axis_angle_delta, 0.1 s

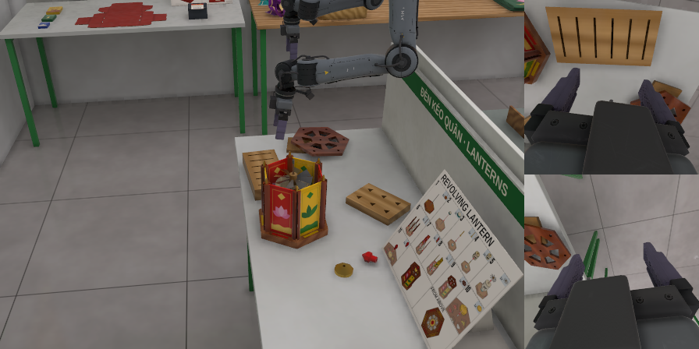R 260 -293 268, 0 0 -100, 0 -100 0, 94. L 377 199 180, 15 3 -99, -6 -100 -4, 94. Base. Camera 598 1887 1080, -8 -84 -54, -99 10 -2

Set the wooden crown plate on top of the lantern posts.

right position: 0.0 0.0 0.0
left position: -2.3 -4.1 -1.8; rotation: -0.03 0.22 -0.98 4.1
base: 0.0 0.0 0.0
